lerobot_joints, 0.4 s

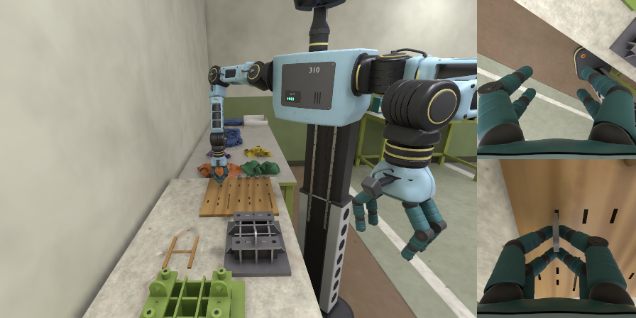R joints 23 96 -97 112 -134 22 90, 149 -459 51, 0 0 -100, -72 69 0, 0, tips 18 -8 130, 19 7 130, -19 5 129, -19 -4 130. L joints 82 81 -87 110 -93 87 -74, 422 377 312, 0 1 -100, -24 -97 0, 63, tips 19 39 131, 19 -40 131, -19 -40 131, -19 40 131. Torso joints 937. Base. Camera 838 455 583, -63 -70 -35, -73 68 -3
{"right_j1.pos": 22.7, "right_j2.pos": 96.1, "right_j3.pos": -97.0, "right_j4.pos": 111.6, "right_j5.pos": -134.3, "right_j6.pos": 22.4, "right_j7.pos": 89.6, "right_grip.pos": 0, "right_thumb_x.pos": 18.3, "right_thumb_y.pos": -8.5, "right_thumb_z.pos": 129.6, "right_index_x.pos": 18.6, "right_index_y.pos": 6.9, "right_index_z.pos": 130.1, "right_middle_x.pos": -18.6, "right_middle_y.pos": 4.9, "right_middle_z.pos": 129.4, "right_ring_x.pos": -18.6, "right_ring_y.pos": -4.5, "right_ring_z.pos": 129.9, "left_j1.pos": 82.2, "left_j2.pos": 80.5, "left_j3.pos": -86.5, "left_j4.pos": 110.0, "left_j5.pos": -92.9, "left_j6.pos": 86.5, "left_j7.pos": -74.4, "left_grip.pos": 56, "left_thumb_x.pos": 18.6, "left_thumb_y.pos": 39.4, "left_thumb_z.pos": 130.5, "left_index_x.pos": 18.6, "left_index_y.pos": -39.7, "left_index_z.pos": 130.7, "left_middle_x.pos": -18.6, "left_middle_y.pos": -39.7, "left_middle_z.pos": 130.8, "left_ring_x.pos": -18.6, "left_ring_y.pos": 39.6, "left_ring_z.pos": 130.8, "t1.pos": 936.7, "forward.pos": 0.0, "left.pos": 0.0, "turn_left.pos": 0.0}

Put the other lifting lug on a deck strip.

{"right_j1.pos": 27.9, "right_j2.pos": 97.9, "right_j3.pos": -87.2, "right_j4.pos": 125.1, "right_j5.pos": -126.7, "right_j6.pos": 39.7, "right_j7.pos": 88.3, "right_grip.pos": 0, "right_thumb_x.pos": 18.4, "right_thumb_y.pos": 15.8, "right_thumb_z.pos": 114.8, "right_index_x.pos": 18.6, "right_index_y.pos": -28.6, "right_index_z.pos": 102.4, "right_middle_x.pos": -18.6, "right_middle_y.pos": -29.2, "right_middle_z.pos": 102.6, "right_ring_x.pos": -18.6, "right_ring_y.pos": 30.1, "right_ring_z.pos": 101.9, "left_j1.pos": 82.2, "left_j2.pos": 80.4, "left_j3.pos": -86.5, "left_j4.pos": 109.8, "left_j5.pos": -92.9, "left_j6.pos": 86.6, "left_j7.pos": -74.4, "left_grip.pos": 56, "left_thumb_x.pos": 18.6, "left_thumb_y.pos": 39.2, "left_thumb_z.pos": 130.5, "left_index_x.pos": 18.6, "left_index_y.pos": -40.0, "left_index_z.pos": 130.8, "left_middle_x.pos": -18.6, "left_middle_y.pos": -39.9, "left_middle_z.pos": 130.9, "left_ring_x.pos": -18.6, "left_ring_y.pos": 39.9, "left_ring_z.pos": 130.9, "t1.pos": 936.7, "forward.pos": 0.1, "left.pos": -0.2, "turn_left.pos": 0.0}
